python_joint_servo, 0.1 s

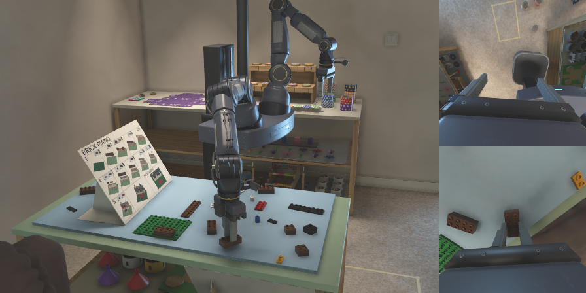R joints 65 65 10 38 -22 61 -119, 353 -731 55, 0 0 -100, 91 -42 0, 25. L joints 25 -9 20 132 -20 56 7, 272 263 317, 0 0 -100, 0 -100 0, 110. Torso joints 581. Base. Camera 987 -1705 719, -53 79 -31, 83 55 -3
right.servo_j([1.127, 1.133, 0.181, 0.663, -0.378, 1.065, -2.079])
right.gripper.move(0.025)
left.servo_j([0.436, -0.153, 0.357, 2.304, -0.357, 0.983, 0.118])
left.gripper.move(0.110)
torso.move(0.581)
base.move(0.000, 0.000, 0.000)

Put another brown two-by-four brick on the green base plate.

right.servo_j([1.183, 1.029, 0.172, 0.772, -0.346, 1.054, -2.001])
right.gripper.move(0.014)
left.servo_j([0.436, -0.155, 0.357, 2.305, -0.356, 0.983, 0.116])
